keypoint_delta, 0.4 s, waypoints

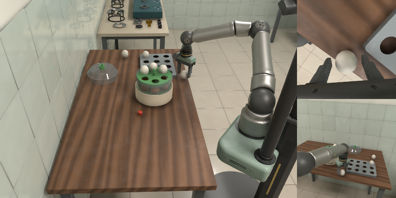R 212 835 1376, 0 100 0, -73 0 69, 62. Base. Camera 872, 0 60 80, 100 0 0

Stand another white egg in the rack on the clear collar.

R500500500485500514514500486 B500500500
